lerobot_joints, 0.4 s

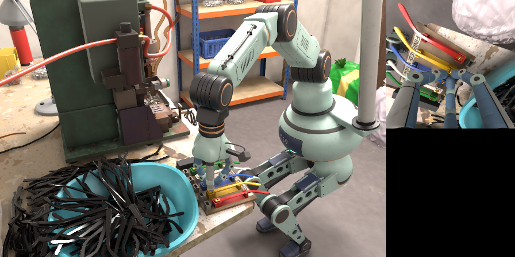R joints -32 38 59 -7 71 34, 546 320 51, 0 1 -100, 100 -1 0, 7, tips 0 -15 142, 8 5 146, -8 5 146. Torso joints 50. Base. Camera 848 926 593, -34 -80 -49, -92 40 -3
{"j1.pos": -31.6, "j2.pos": 38.1, "j3.pos": 59.5, "j4.pos": -7.3, "j5.pos": 70.6, "j6.pos": 34.0, "grip.pos": 5, "thumb_x.pos": 0.0, "thumb_y.pos": -15.0, "thumb_z.pos": 142.0, "index_x.pos": 8.5, "index_y.pos": 4.7, "index_z.pos": 146.4, "middle_x.pos": -8.5, "middle_y.pos": 4.9, "middle_z.pos": 146.2, "t1.pos": 50.5, "forward.pos": 0.0, "left.pos": 0.0, "turn_left.pos": 0.0}

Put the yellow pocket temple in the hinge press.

{"j1.pos": -32.0, "j2.pos": 37.6, "j3.pos": 60.4, "j4.pos": -8.1, "j5.pos": 70.2, "j6.pos": 30.4, "grip.pos": 8, "thumb_x.pos": 0.0, "thumb_y.pos": -20.2, "thumb_z.pos": 146.2, "index_x.pos": 8.7, "index_y.pos": 4.6, "index_z.pos": 146.9, "middle_x.pos": -8.9, "middle_y.pos": 5.4, "middle_z.pos": 146.9, "t1.pos": 50.5, "forward.pos": -0.1, "left.pos": 0.1, "turn_left.pos": 0.0}
